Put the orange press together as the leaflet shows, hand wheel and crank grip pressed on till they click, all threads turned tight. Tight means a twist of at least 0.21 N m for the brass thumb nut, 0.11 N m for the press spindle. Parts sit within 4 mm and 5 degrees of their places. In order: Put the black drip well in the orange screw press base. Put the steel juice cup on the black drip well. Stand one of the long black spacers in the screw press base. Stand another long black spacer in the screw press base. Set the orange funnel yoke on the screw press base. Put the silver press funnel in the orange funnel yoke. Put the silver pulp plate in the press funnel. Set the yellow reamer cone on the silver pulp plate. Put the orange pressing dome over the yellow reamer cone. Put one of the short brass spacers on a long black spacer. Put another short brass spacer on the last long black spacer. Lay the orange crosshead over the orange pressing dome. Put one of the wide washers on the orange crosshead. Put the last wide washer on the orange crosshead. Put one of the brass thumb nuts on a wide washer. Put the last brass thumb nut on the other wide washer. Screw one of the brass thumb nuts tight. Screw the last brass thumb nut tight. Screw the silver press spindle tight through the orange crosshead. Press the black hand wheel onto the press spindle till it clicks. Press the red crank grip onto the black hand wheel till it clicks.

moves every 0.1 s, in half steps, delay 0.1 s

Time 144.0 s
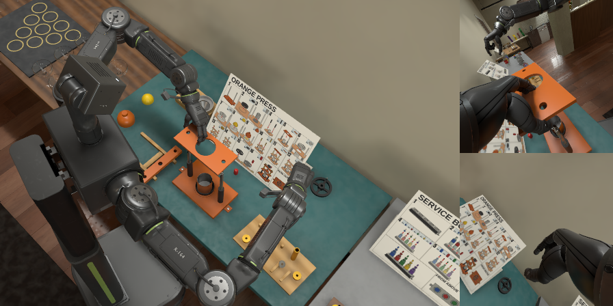C559 R566810420516591539535458584019t512518604i513561605m505536562r492533556l482533550e505787324 L486830467484594471430510571050t512492604i520424606m505434605r492464547l482465543e419782541

L498566500
L498544498e502526498
L498524496e504510498
R498500496 Le500504500
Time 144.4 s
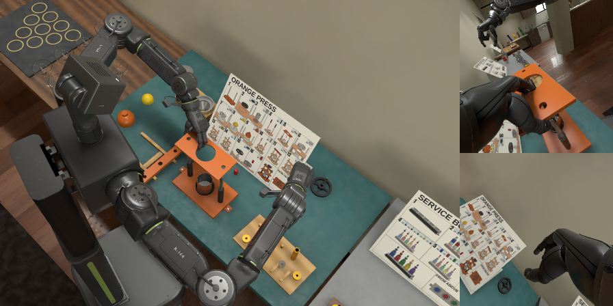C559 R566809420516591539535458584019t512518604i513561605m505536562r492533556l482533550e505787324 L485841468484594471430511571050t513491604i519424606m504434605r492464547l482465543e419788541

hold
hold
hold
hold
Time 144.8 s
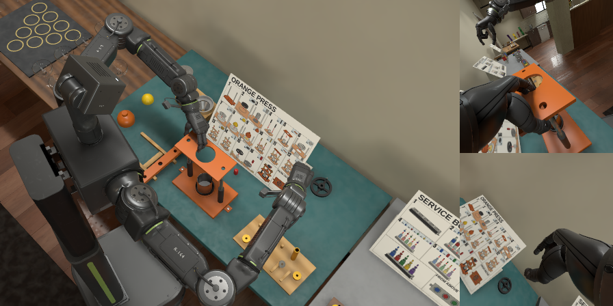C559 R566809420516591539535458584019t512518604i513561605m505536562r492533556l482533550e505787324 L485842468485594471430511571050t513491604i519424606m504434605r492464547l482465543e419788541

hold
hold
L499498492
Lt501477498
hold
L499498494
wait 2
L498504496498502498500
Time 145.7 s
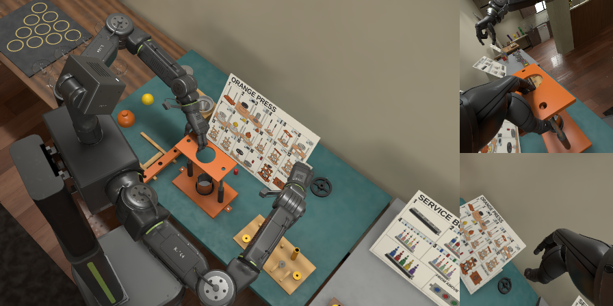C559 R566809420516591539535458584019t512518604i513561605m505536562r492533556l482533550e505787324 L486842468485594471430511571050t513492605i519424606m504434605r492464547l482465543e420787541

L498510496496504496500
L498516498t500477497
L498518498
L498518496
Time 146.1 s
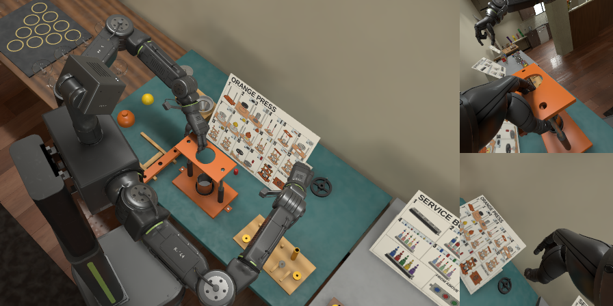C559 R566809420516591539535458584019t512518604i513561605m505536562r492533556l482533550e505787324 L486844468485594470432512572050t512491604i519424606m504434605r492464547l482465543e419789541

L498516496
L497512494
hold
hold
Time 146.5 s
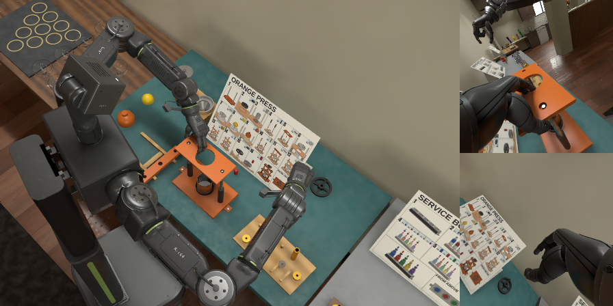C559 R566809420516591539535458584019t512518604i513561605m505536562r492533556l482533550e505787324 L485847468485594470432512572050t512491604i519424606m504434605r492464547l482465543e419791541

hold
hold
L500506496
L500514498500498498500
L498524498
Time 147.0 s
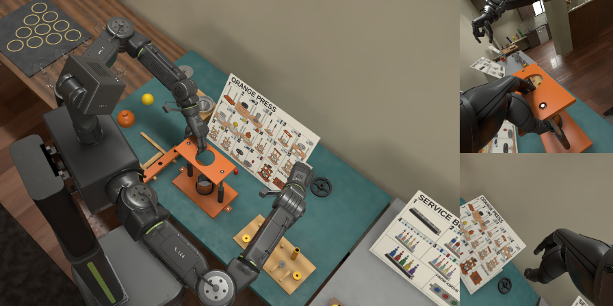C559 R566809420516591539535458584019t512518604i513561605m505536562r492533556l482533550e505787324 L485848468485594470432512572050t512491604i519424606m504434605r492464547l482465543e419791541

L498530498
L498542498
L498554496
L500564496e507536491
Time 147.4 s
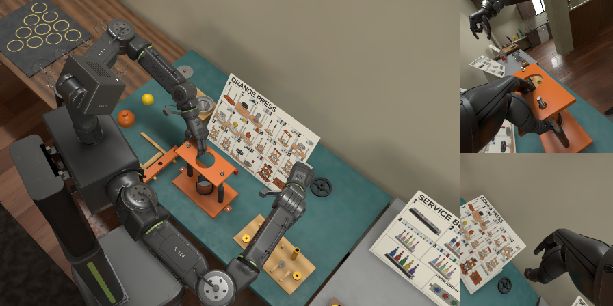C559 R566809420516591539535458584019t512518604i513561605m505536562r492533556l482533550e505787324 L485853468486594470431513571050t512491604i519424606m504434605r492464547l482465543e419794541

L500570496
L500570496
L498572496500498498500
L498570496
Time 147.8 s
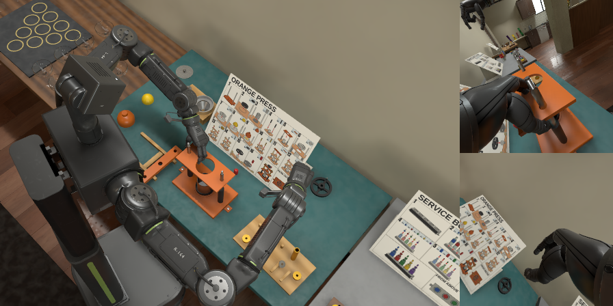C559 R566809420516591539535458584019t512518604i513561605m505536562r492533556l482533550e505787324 L486863468486594470431513571050t512491604i520424606m504434605r492464547l482465543e421799539

L498568496
L498558496
L498546496
L498528496
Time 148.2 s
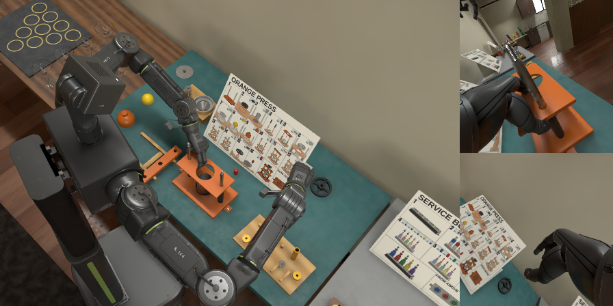C559 R566809420516591539535458584019t512518604i513561605m505536562r492533556l482533550e505787324 L485874468486594469431513571050t512491604i520424606m504434605r492464547l482465543e421805537

hold
hold
hold
L500500496500500500500t500483499i499512500m501508498
L500498496t500494500i500504500m500503500
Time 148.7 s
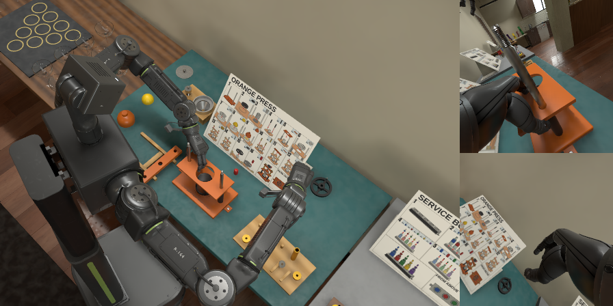C559 R566809420516591539535458584019t512518604i513561605m505536562r492533556l482533550e505787324 L485877468486594470431512571050t512491604i519424606m505434605r492464547l482465543e421808537

Lt500501500i500499500m499500500
Lt500501500i500499500m499499500
Lt500501500i500498500m500499499
Li500498500m500498499
Lt500504500i500494500m501493500r500501501l500500501
Lt501510500i500493500m501484500r500500503l501502502
Lt501511500i500494500m501484500r500502505l500501504
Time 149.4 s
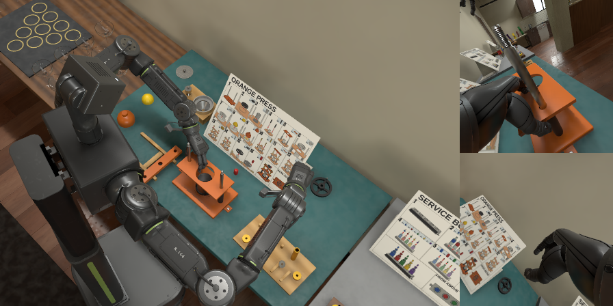C559 R566809420516591539535458584019t512518604i513561605m505536562r492533556l482533550e505787324 L485876468486594469431513571059t512496604i520419605m504429605r492464547l482465543e421808536

Lt501506500i500498500m501492500r500501503l500501503
L498496496t500501500i500502500m500499500r500502503
L498478496i500504500m500502500r500501503l500500501
L498456496t500499500l500500501e503472508
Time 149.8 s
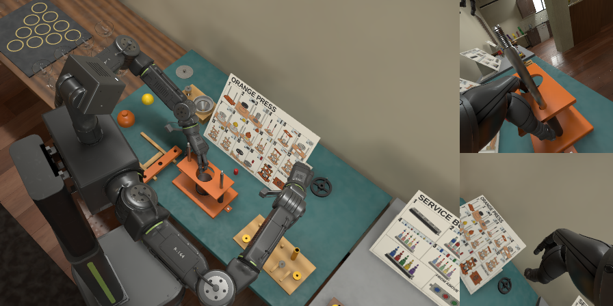C559 R566809420516591539535458584019t512518604i513561605m505536562r492533556l482533550e505787324 L485876468486594469431513571078t513505604i520414605m505416605r492466552l482467547e421808537

L500434496l500500501
L500418496r500500501l500500501
L500410496r500500501l501500502
L498406496
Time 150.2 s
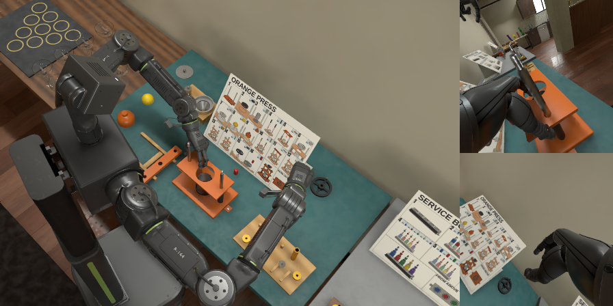C559 R566809420516591539535458584019t512518604i513561605m505536562r492533556l482533550e505787324 L486868468486594469431513571075t513504604i520417605m505417605r492466554l482467548e421802538

L497404494
L497404494l500500501e493450511
L497404494
L498408500
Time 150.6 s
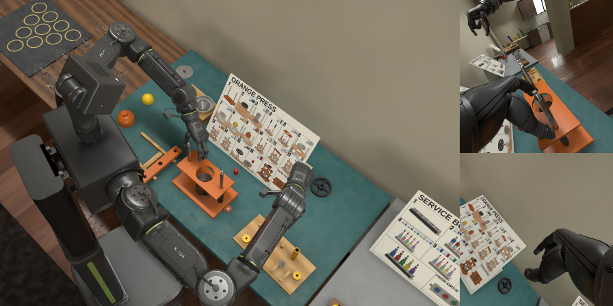C559 R566809420516591539535458584019t512518604i513561605m505536562r492533556l482533550e505787324 L486854468486594470431513571074t513504604i520417605m505417605r492466555l482467550e420795540

L500420520502500502500
L500436544
L501458560
L501474564
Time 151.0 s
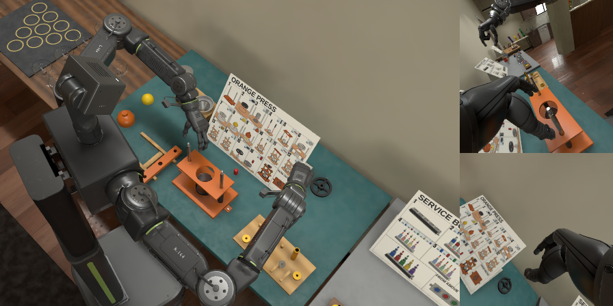C559 R566809420516591539535458584019t512518604i513561605m505536562r492533556l482533550e505787324 L485841470486594470431512571074t513504604i520417605m505417605r492466555l482467550e417788542

L500488546500500500500
hold
hold
hold
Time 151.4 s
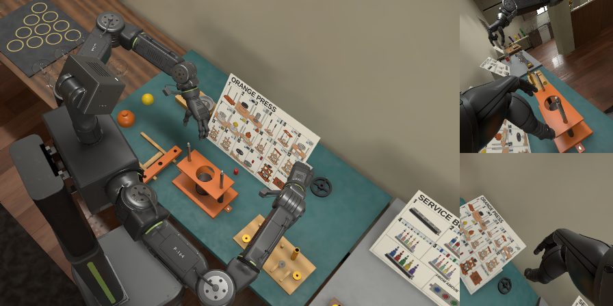C559 R566809420516591539535458584019t512518604i513561605m505536562r492533556l482533550e505787324 L486838479486594470430512571074t513504604i520417605m505417605r492466555l482467550e412788543

hold
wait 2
L497512516502498500500t500497500i500503500m500503500
L495524539t500491500i500509500m500509500
L494544571504496498500t500488500i500512500m500513500e468522505
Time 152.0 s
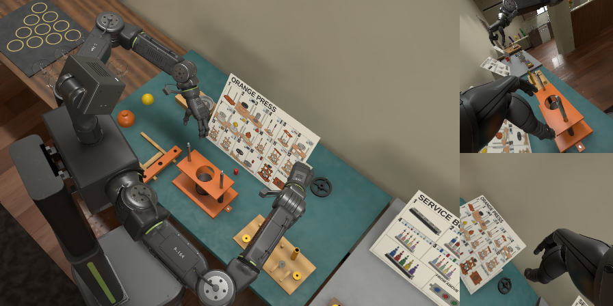C559 R566809420516591539535458584019t512518604i513561605m505536562r492533556l482533550e505787324 L486838480486594470430512571073t513503604i520418605m505418605r492466555l482467550e412788543

L492558597504494498500t500488500i500512500m500512500e460524505
L490570617506490497500t500488500i500512500m500512500
L489574627506488497500t500489500i500511500m500511500
L492574635510484497500t500494500i500503500m500503500
